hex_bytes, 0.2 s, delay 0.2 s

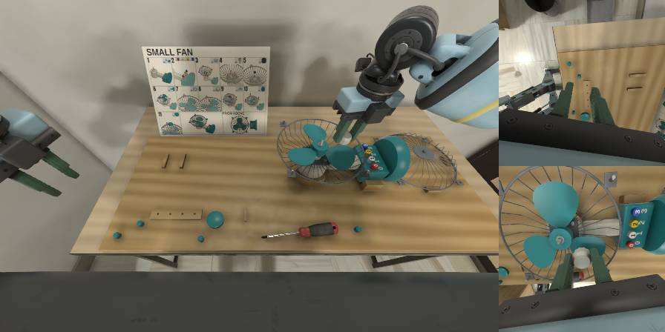R 239 319 317, -1 100 -1, 99 1 17, 29. L -353 288 169, 0 100 0, 30 0 96, 29. Base. Head 0 55. Camera 514, 0 82 58, 100 0 0

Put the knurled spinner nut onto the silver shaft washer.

8C777C7FE7F78086C9FFF800800800800800800BB7800800800800800
